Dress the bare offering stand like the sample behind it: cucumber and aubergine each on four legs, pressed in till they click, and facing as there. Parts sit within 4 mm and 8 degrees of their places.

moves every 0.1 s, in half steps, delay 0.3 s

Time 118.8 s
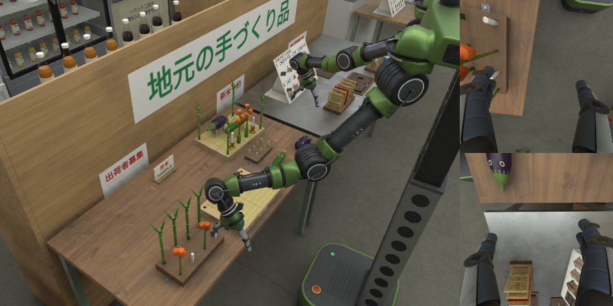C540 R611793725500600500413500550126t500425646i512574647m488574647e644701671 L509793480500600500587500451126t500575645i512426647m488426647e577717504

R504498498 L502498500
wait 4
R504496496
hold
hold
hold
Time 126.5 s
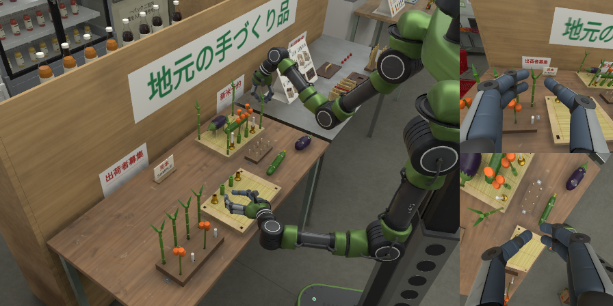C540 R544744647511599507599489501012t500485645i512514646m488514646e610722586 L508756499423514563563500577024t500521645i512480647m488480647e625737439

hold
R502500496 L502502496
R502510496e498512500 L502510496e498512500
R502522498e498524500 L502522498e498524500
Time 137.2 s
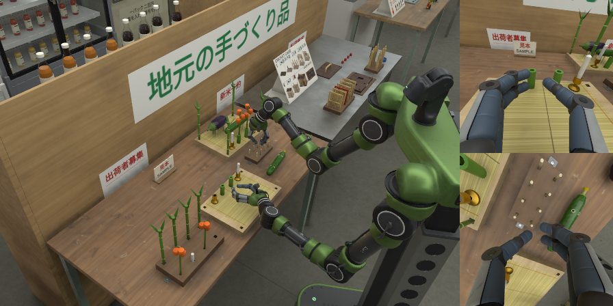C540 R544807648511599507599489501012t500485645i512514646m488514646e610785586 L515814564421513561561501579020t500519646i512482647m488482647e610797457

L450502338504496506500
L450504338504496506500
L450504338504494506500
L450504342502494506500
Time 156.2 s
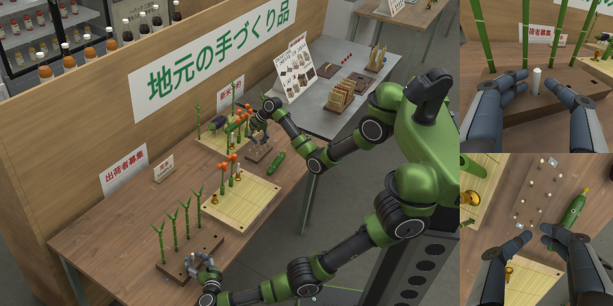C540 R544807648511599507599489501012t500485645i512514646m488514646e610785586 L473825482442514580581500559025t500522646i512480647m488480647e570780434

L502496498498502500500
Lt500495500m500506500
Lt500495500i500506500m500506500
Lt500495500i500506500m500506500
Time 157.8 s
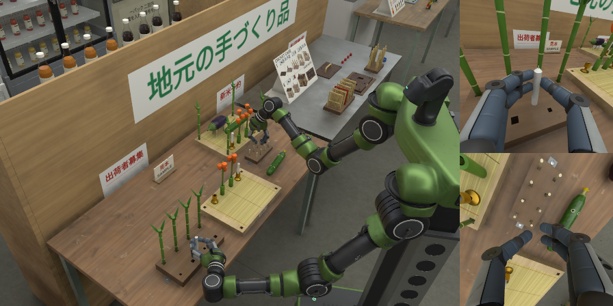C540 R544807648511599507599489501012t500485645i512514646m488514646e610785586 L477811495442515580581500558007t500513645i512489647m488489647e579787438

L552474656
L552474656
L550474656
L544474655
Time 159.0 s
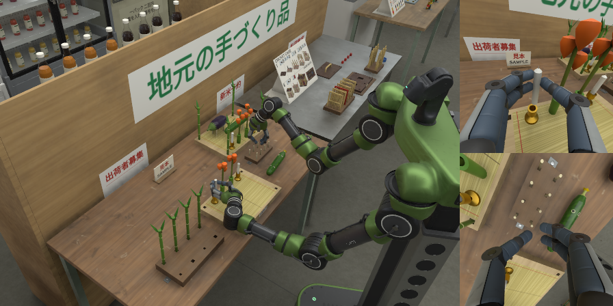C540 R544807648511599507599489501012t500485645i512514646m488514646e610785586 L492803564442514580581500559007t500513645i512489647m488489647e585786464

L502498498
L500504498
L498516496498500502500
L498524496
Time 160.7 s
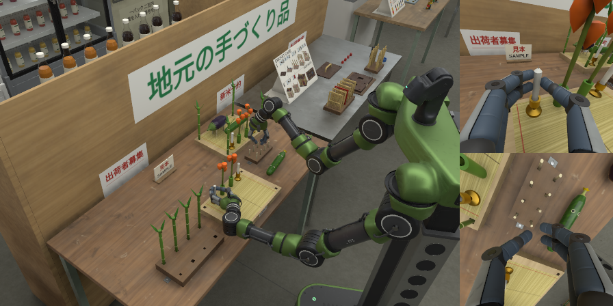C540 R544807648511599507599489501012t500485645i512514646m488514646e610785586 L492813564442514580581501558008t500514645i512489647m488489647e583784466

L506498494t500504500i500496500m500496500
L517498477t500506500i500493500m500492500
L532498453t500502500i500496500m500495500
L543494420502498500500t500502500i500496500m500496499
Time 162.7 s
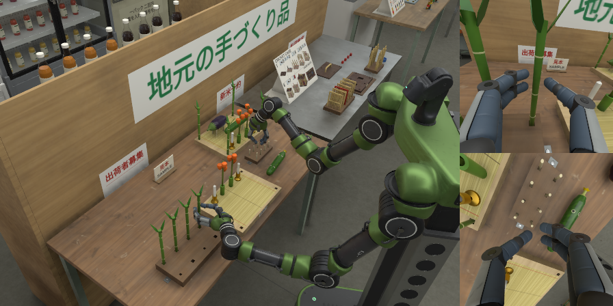C540 R544807648511599507599489501012t500485645i512514646m488514646e610785586 L478801525423506563564500577024t500521646i512480647m488480646e592793450

hold
Lt500495500
Lt500495500i500506500m500505500
Lt500495500i500506500m500505500
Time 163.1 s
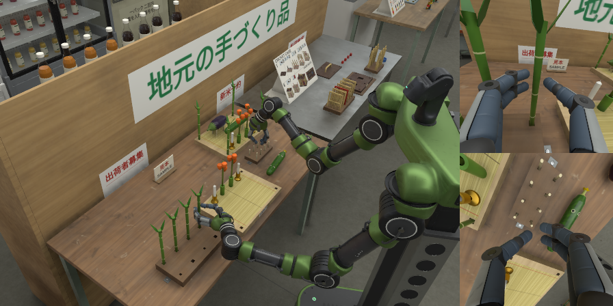C540 R544807648511599507599489501012t500485645i512514646m488514646e610785586 L478801525423505563563500578020t500519646i512482647m488482646e592793450

Lt500495500i500506500
Lt500500499i500501499m500505500
L502492498t500496498i500503498m500502499
L502468498t500493497i500506497m500504498
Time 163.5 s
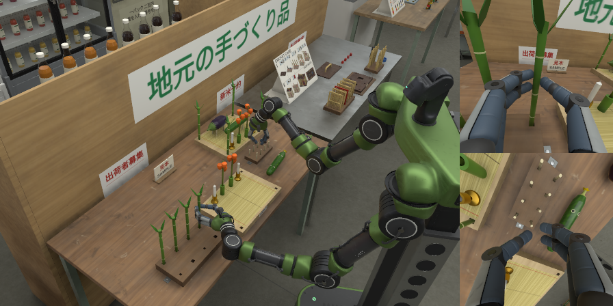C540 R544807648511599507599489501012t500485645i512514646m488514646e610785586 L478801525422505563563500578009t500514646i512488647m488487647e593793450

L506442504t500491497
L525430531t500492497
L550434564
L576454597t500494498m500505498
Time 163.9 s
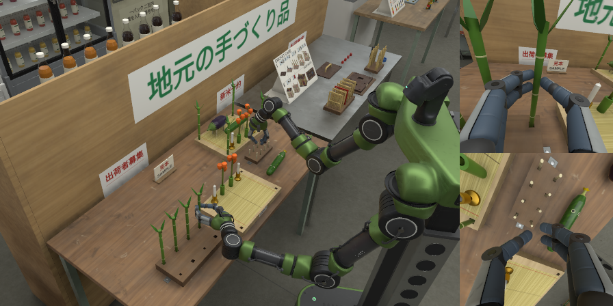C540 R544807648511599507599489501012t500485645i512514646m488514646e610785586 L478799525422505563563500578008t500513645i512489647m488488646e593793450

L590472619
L599484629
L599488631
L601490630
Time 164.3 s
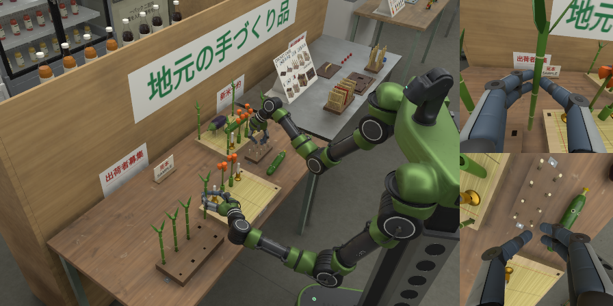C540 R544807648511599507599489501012t500485645i512514646m488514646e610785586 L486789536422505563563500578008t500513645i512489647m488488646e596794452

L599490631
L601490632
L599490633
L601490632
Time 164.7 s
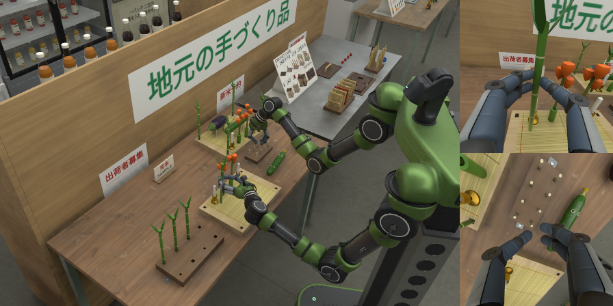C540 R544807648511599507599489501012t500485645i512514646m488514646e610785586 L503787559422505563563500578008t500513645i512489647m488488646e603795457

L599490633
L599488633
L587490633
L547490632
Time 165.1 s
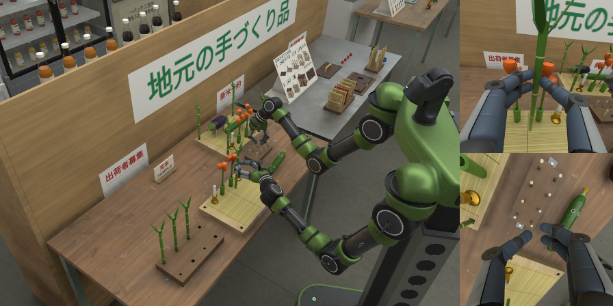C540 R544807648511599507599489501012t500485645i512514646m488514646e610785586 L521786584422505562563500578008t500513645i512489647m488488646e606793467

L501492628
L462498603
L449506572
L459508537
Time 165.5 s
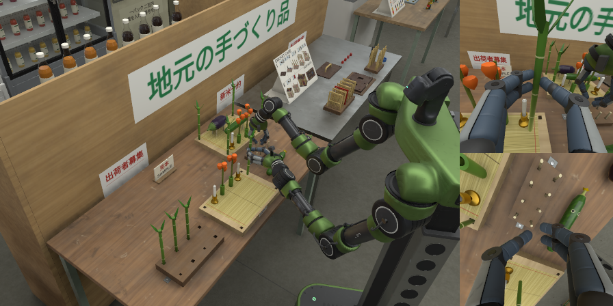C540 R544807648511599507599489501012t500485645i512514646m488514646e610785586 L531785604422505563563500578008t500513645i512489647m488488646e606790477

hold
hold
hold
hold
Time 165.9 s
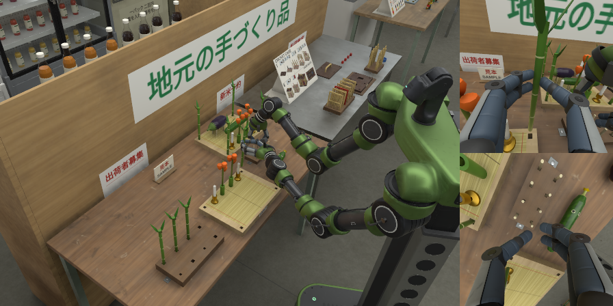C540 R544807648511599507599489501012t500485645i512514646m488514646e610785586 L524786617422505563563500578008t500513645i512489647m488488646e599779492

hold
L502522496502508498500
L502544494502514496500
L502550492502514496500
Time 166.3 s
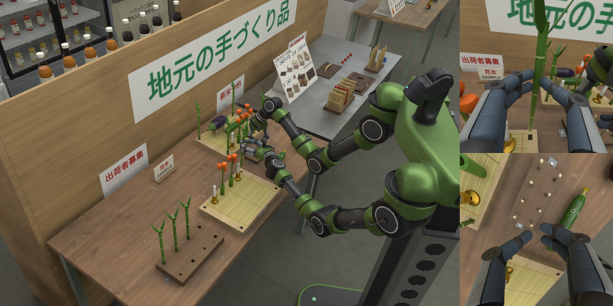C540 R544807648511599507599489501012t500485645i512514646m488514646e610785586 L524786617422505563563500578008t500513645i512489647m488488646e598778492

L502540494
L502532496
L502532498
L502534498
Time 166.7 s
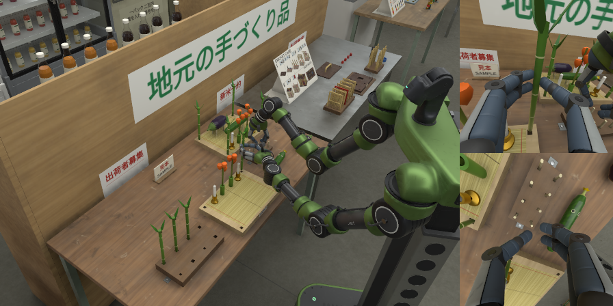C540 R544807648511599507599489501012t500485645i512514646m488514646e610785586 L524793617427506568568498574008t500513645i512489647m488488646e597778492

L502536498
L502526496
hold
hold
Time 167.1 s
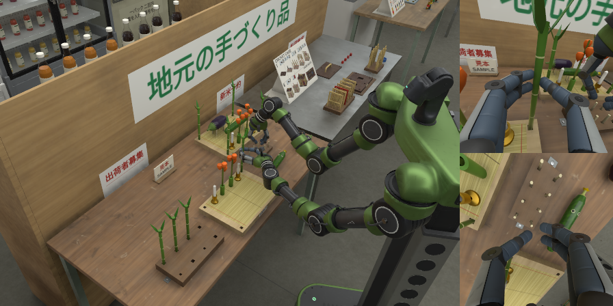C540 R544807648511599507599489501012t500485645i512514646m488514646e610785586 L524799617427506568568498573008t500513645i512489647m488488646e596777493

hold
hold
L502500498t500497499i500503499m500502499
L502502498t500499500i500501500m500501500
Lt500502500i500498500m500498500
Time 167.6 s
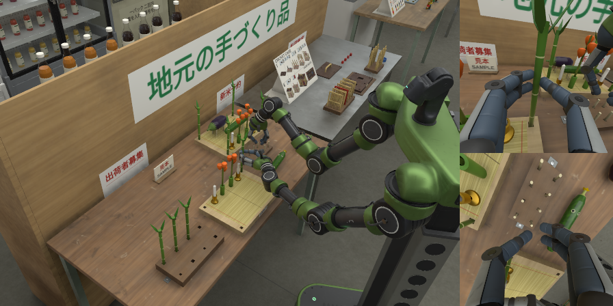C540 R544807648511599507599489501012t500485645i512514646m488514646e610785586 L524801617427506568568498573008t500513645i512489647m488488646e596776494

Lt500503500i500497500m500497500
Lt500504500i500496500m500496500
L506496494t500506500i500493500m500494500
L525496477
L544498454
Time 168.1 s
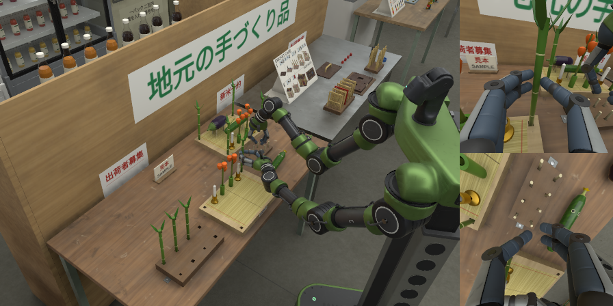C540 R544807648511599507599489501012t500485645i512514646m488514646e610785586 L524802617427506568568498573011t500515646i512487647m488486646e596776494

L555498418500498500500
L546494386500494500500
L507494364500490502500
L463494355502486502500
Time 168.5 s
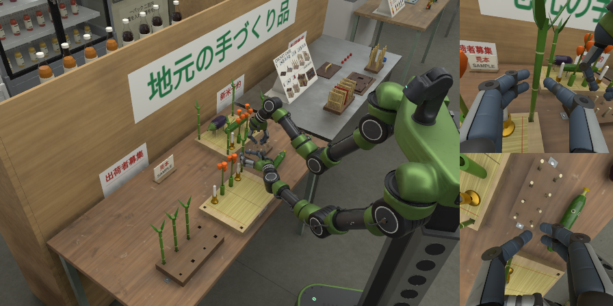C540 R544807648511599507599489501012t500485645i512514646m488514646e610785586 L527802614427506568568498573023t500521646i512481647m488481646e598780490

L429496356502484502500
L415498357500482502500
L413498357500482500500
L415496355500480502500
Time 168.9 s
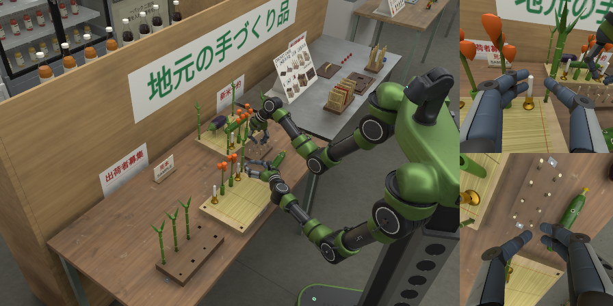C540 R544807648511599507599489501012t500485645i512514646m488514646e610785586 L529802594424506565565499576024t500521646i512480647m488480646e607792471

L415496355500480502500
L415496357500482502500
L413498357500482500500
L413498357500482500500
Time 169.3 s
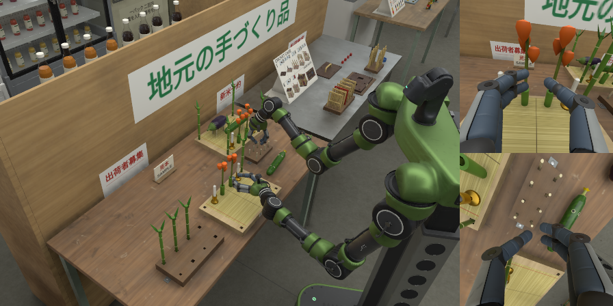C540 R544807648511599507599489501012t500485645i512514646m488514646e610785586 L514802570418506557557499582024t500521646i512480647m488480646e609796460

L413498355500480500500
L415496357500480502500
L415496357500480502500
L415498359500482502500
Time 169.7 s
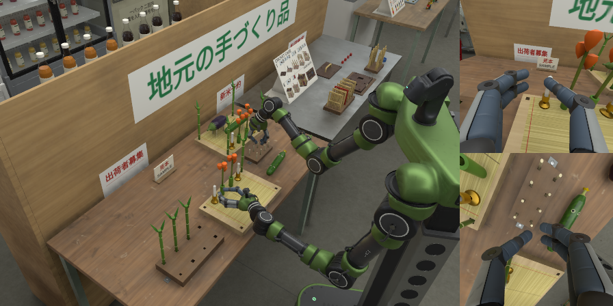C540 R544807648511599507599489501012t500485645i512514646m488514646e610785586 L499802546413506548548499588024t500521646i512480647m488480646e610798452

L417498375500484500500
L420498397500486500500
L424498441
L431498476
